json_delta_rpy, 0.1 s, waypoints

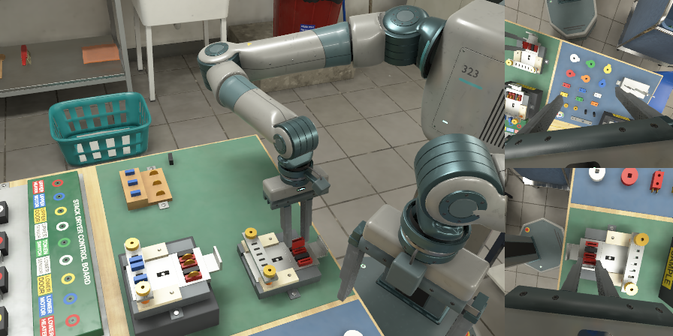R 477 -191 55, 1 16 -99, 90 -44 -6, 31. L 682 92 294, 0 0 -100, 0 100 0, 128. Base. Camera 1069 154 845, -58 -48 -66, -67 74 5

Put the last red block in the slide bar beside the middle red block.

{"right": {"position": {"x": 0.0, "y": 0.0, "z": -4.0}, "grip": 0.16}, "left": {"position": {"x": 0.2, "y": 0.4, "z": 0.0}, "rotation": {"roll": -0.1, "pitch": 0.0, "yaw": 0.0}}, "base": {"forward": -0.4, "left": 0.6, "turn_left": 0.0}}
